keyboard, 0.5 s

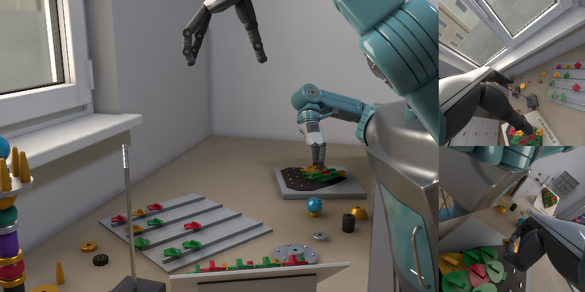R 277 395 1208, 9 99 -7, -9 -6 -99, 0, tips 18 36 106, 19 53 108, 6 45 63. L 11 49 761, 0 100 0, 100 0 6, 96, tips 15 12 123, 21 -106 124, 4 -106 125. Base. Camera 464, 0 26 97, 100 1 0

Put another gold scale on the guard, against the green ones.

R> d2 f10 w2 l1
